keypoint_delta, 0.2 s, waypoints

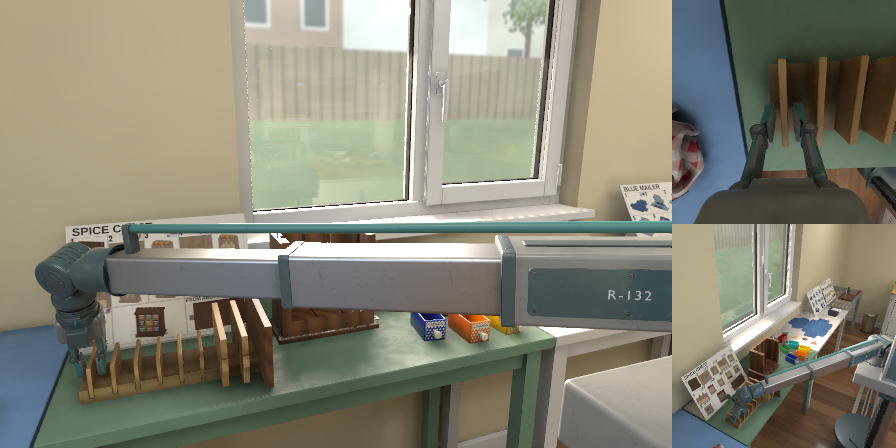R -468 462 797, -10 95 29, 94 0 33, 22. Base. Camera 1318, 0 23 97, 100 0 0

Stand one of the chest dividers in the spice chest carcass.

R500503500
